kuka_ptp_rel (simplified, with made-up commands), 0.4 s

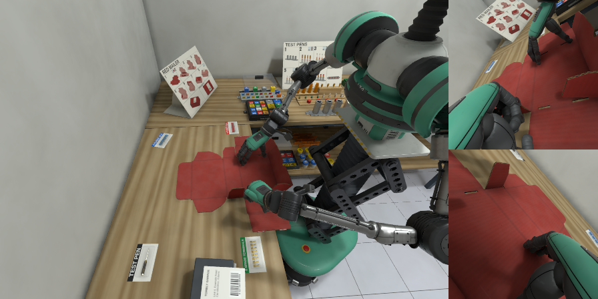R joints 25 42 -62 112 12 -56 47, 402 -71 15, 3 2 -100, 93 37 4, 96, tips 15 -12 123, 21 105 124, 4 106 125, -13 106 121, -28 103 103. L joints 8 41 -19 101 77 -59 -52, 432 174 62, 8 -17 -98, -43 88 -18, 4, tips 16 -19 106, 20 -32 78, 6 -44 74, -10 -40 66, -21 -39 60. Torso joints 342. Base. Camera 565 583 713, -3 -72 -69, -100 5 -1

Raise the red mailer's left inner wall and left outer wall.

L: PTP_REL {A1 -30.86, A2 3.96, A3 14.58, A4 17.40, A5 -9.33, A6 17.96, A7 12.44}
